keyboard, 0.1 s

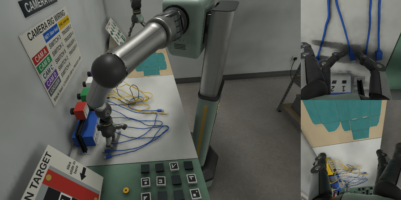R -113 454 1407, 0 100 -1, 100 0 -3, 126, tips 0 -76 145, 23 102 129, 0 74 147, -23 102 129. L -247 770 618, 0 100 0, -5 0 -100, 24, tips 0 21 145, 23 -99 132, 0 -20 146, -23 -102 129. Base. Camera 791, -3 62 78, 100 5 0

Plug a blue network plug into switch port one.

-
